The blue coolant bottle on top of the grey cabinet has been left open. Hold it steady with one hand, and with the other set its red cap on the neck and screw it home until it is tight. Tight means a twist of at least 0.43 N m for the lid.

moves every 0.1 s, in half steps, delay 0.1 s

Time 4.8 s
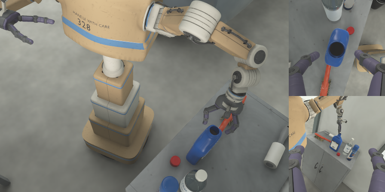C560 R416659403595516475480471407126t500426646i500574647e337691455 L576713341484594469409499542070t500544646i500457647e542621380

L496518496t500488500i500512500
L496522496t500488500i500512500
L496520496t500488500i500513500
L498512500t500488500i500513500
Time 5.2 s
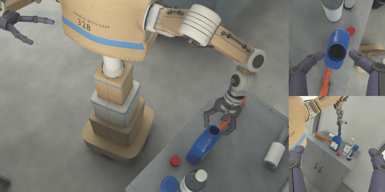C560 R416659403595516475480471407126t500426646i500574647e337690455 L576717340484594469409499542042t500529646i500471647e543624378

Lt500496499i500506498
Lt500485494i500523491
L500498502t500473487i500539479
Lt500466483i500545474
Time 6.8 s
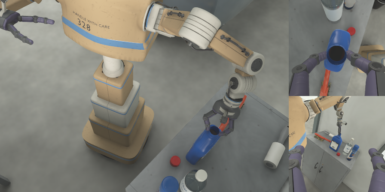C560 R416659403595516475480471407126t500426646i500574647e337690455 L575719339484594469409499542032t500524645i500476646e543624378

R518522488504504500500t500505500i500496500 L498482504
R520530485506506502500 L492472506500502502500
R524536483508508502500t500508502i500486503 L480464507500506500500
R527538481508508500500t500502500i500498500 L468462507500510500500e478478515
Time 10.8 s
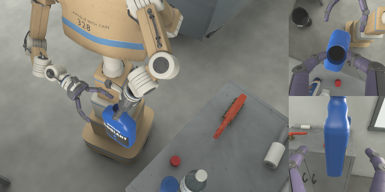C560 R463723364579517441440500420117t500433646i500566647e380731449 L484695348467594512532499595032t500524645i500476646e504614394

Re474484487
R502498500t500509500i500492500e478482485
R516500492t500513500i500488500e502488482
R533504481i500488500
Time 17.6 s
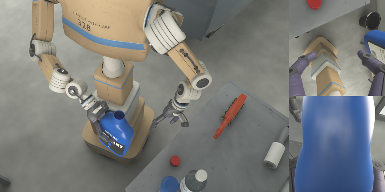C560 R482732339566549442442483420059t500457646i500533646e399707422 L531741351474596487421471446083t500550646i500451647e520631372

R494494502502500506500e502474486 L545558455518438488500
R496492502502500504500e500478488 L542558441518440484500e487572464
R496492504e500484492 L536556431518446482500e479588465
Re500488494 L528558427515458480500e479598469
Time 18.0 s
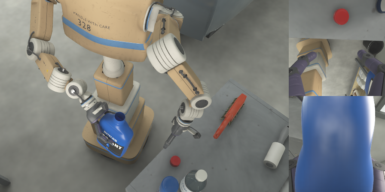C560 R481732339563552443443482420059t500457646i500533646e399703420 L541755340487599492451487414083t500550646i500451647e519646365

L520558431513468480500e491602474
L509552452508480486500e496590482
L503542476502490492500e502568490
L500520494e502536496
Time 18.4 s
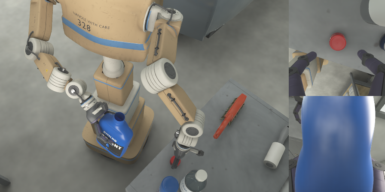C560 R481732339563552443443482420059t500457646i500533646e398703420 L546767327499600500469500405083t500550646i500451647e517664361

hold
hold
hold
L498496504
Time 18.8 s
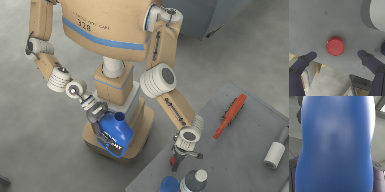C560 R481732339563552443443482420059t500457646i500533646e398703420 L546769326500600499470499405083t500550646i500451647e517665361

hold
L500508506t500487500i500511500
L502526508502500500500
L502540510i500511500e510550494
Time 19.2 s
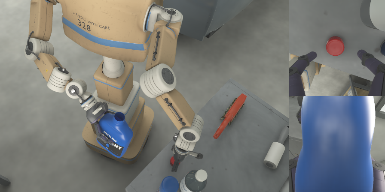C560 R481732339563552443443482420059t500457646i500533646e398703420 L546771326500600500470500405072t500544646i500455647e517667360

L502542508t500489500i500512500e506554500
L498532506t500489500i500512500e508538500
L498512504t500488500i500512500
Lt500499500i500505500
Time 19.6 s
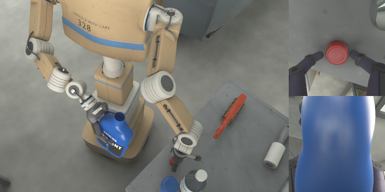C560 R481732339563552443443482420059t500457646i500533646e398703420 L546779327500600501470501405044t500530646i500469647e518674360

Lt500492497i500514496
Lt500482494i500527490
Lt500475491i500535486
hold
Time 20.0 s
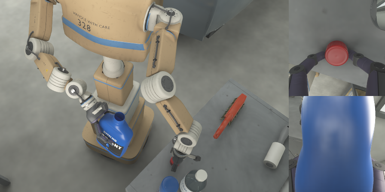C560 R481732339563552443443482420059t500457646i500533646e398703420 L546779327500600500470500405040t500529646i500472646e518674360

Lt500475491i500534486
hold
hold
hold
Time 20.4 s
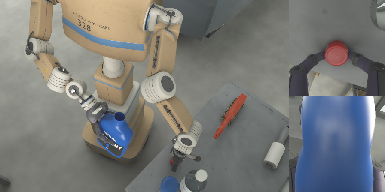C560 R481732339563552443443482420059t500457646i500533646e398703420 L546779327500600500470500405039t500528645i500472646e518674360

hold
hold
hold
hold
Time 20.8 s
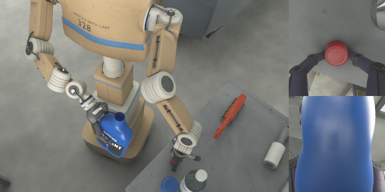C560 R481732339563552443443482420059t500457646i500533646e398703420 L546779327500600500470500405039t500528645i500472646e518674360

hold
L498472506
R498494506500502502500 L496448508500498500500
L492424510500494502500
R496494508502500504500 L484406516502490502500
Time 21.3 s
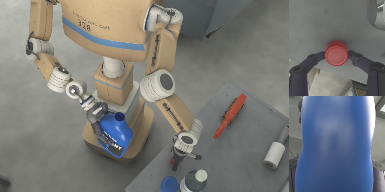C560 R481732339563553442442482420059t500457646i500533646e398703420 L546773327500600500471500404039t500528645i500472646e515667361

R496492508502500504500 L479400521504486504500
R498492508502500504500 L473400525506480506500
R498494508504500504500 L467404525506476506500
R498494508504502506500 L463404527506474506500
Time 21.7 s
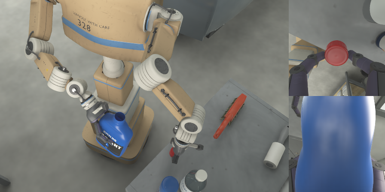C560 R481732339561555443443482420059t500457646i500533646e399702420 L541752331496600502483501401039t500528645i500472646e510651365

L459408529506474506500
R498492508502500504500e504480492 L453408529508472506500e493430534
R496494508502500504500e502476490 L449408529508470508500
R496494508502502504500e502478490 L447410527506470508500
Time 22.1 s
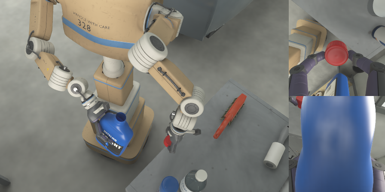C560 R481732340559558444443482420059t500457646i500533646e399700419 L532733336491599504503505400039t500528645i500472646e506635373

L445412525506472506500
R498492506502500502500 L445414523506474506500
L443412518506474506500
R498492506 L442416516506476506500
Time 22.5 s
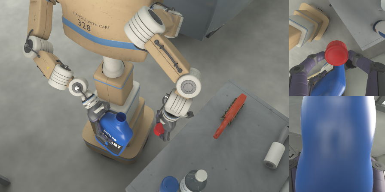C560 R480733340558559444442482420059t500457646i500533646e400698418 L520714341485599505524509403039t500528645i500472646e504623384

L440414514504476508500
L440416512502478508500
L438416508502478506500
L434418506500480506500
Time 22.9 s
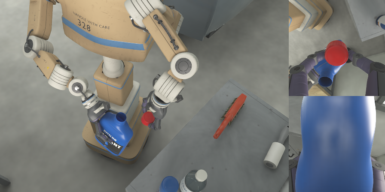C560 R481733340558559444442482420059t500457646i500533646e399698418 L508696343480598504539512409039t500528645i500472646e505614394

L430424504498482506500
L434440502498486506500
L446470501498490504500
L462498501498494504500
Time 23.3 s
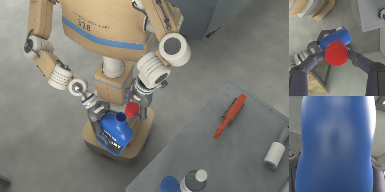C560 R480733340558559444442482420059t500457646i500533646e400698418 L493682343477597500550512414039t500528645i500472646e506610399

L480508501
hold
L498498506
hold
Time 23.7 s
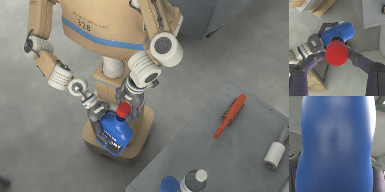C560 R480733340558559444442482420059t500457646i500533646e400698418 L490684342475597499551512415039t500528645i500472646e505611400

hold
hold
hold
Rt500532493i500455480 L500500504
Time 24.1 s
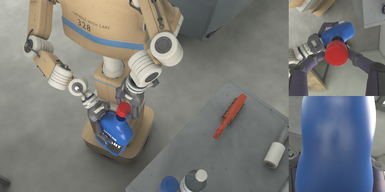C560 R480733340558559444442482420059t500457646i500533646e399698418 L490684342475597499551512415039t500528645i500472646e505611400

hold
hold
L498496506
hold
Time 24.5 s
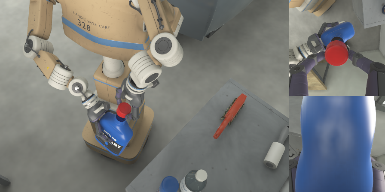C560 R481733340558559444442482420059t500457646i500533646e400698418 L490684342475597499551513415039t500528645i500472646e505611400

L498498506502490500500
L500502504506472498500
L500504504512452498500
L498506504516438500500
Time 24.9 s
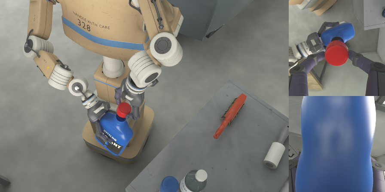C560 R480733340558559444442482420059t500457646i500533646e400698418 L490684342476597499563515424039t500528645i500472646e505611400

L500506502516428500500
L500508502518424498500
L500508504518424498500e498506490
L498508504516426498500e488510488
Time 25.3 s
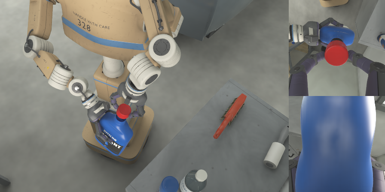C560 R481733340558559444442482420059t500457646i500533646e400698418 L490687342477597499592522469039t500528645i500472646e505610400

L498506504516426498500e494508488
L498506504516426500500
L500506504514434500500
L500504504512450500500
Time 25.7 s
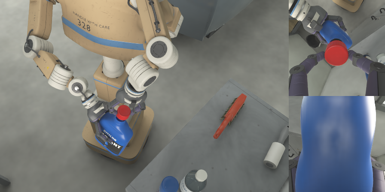C560 R480733340558559444442482420059t500457646i500533646e400698418 L490689342478597499595522524039t500528645i500472646e505610400

L500502504508468498500
L500498504502486498500
hold
hold
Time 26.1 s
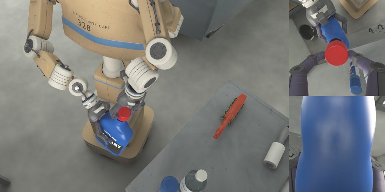C560 R481733340558559444442482420059t500457646i500533646e400698418 L490690341479598499588520543039t500528645i500472646e505610400

hold
L498500504500500502500
L496504506
L494506508
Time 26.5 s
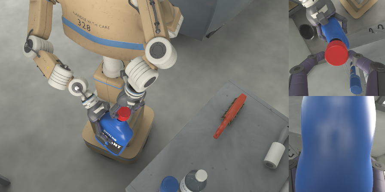C560 R480733340558559444442482420059t500457646i500533646e400698418 L490690341478598499588520543039t500528645i500472646e505610400

L494506508
L494506508
L494506506
L496506506
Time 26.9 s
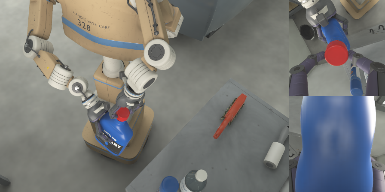C560 R480733340558559444442482420059t500457646i500533646e400698418 L489692342478598499588520543039t500528645i500472646e503611400

L498506506
L498506504
L496506504
L496506504
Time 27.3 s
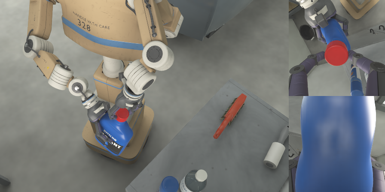C560 R481733340558559444442482420059t500457646i500533646e400698418 L489694342478598499588520543039t500528645i500472646e502612400

L496508506
L496508506
L496506504
L496506504
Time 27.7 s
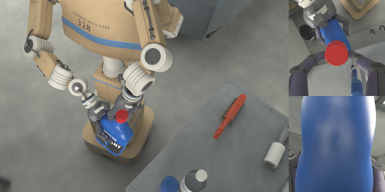C560 R480733340558559444442482420059t500457646i500533646e400698418 L488696342478598499588520543039t500528645i500472646e501613399

L496506504
L496506506
L496508506
L498506504
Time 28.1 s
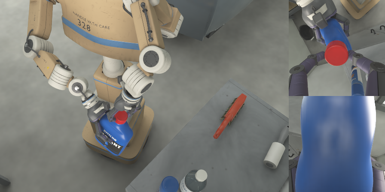C560 R480733340558559444442482420059t500457646i500533646e400698418 L487698342478598499588520543039t500528645i500472646e500613399

hold
hold
hold
R498490504 L500494506t500483494i500526491
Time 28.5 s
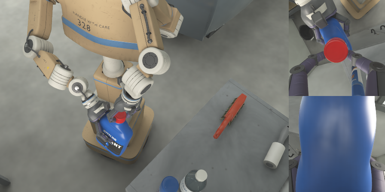C560 R481733340558559444443481420059t500457646i500532646e399698418 L487699342478598499588520543036t500525645i500473646e500614398

R498486504 L500492506t500494498i500509498
R500482504 L500488504t500501500i500499500
R500480504e504478492 L502484504t500503500i500497500
R502478504e504472490 L502480506t500505500i500496500
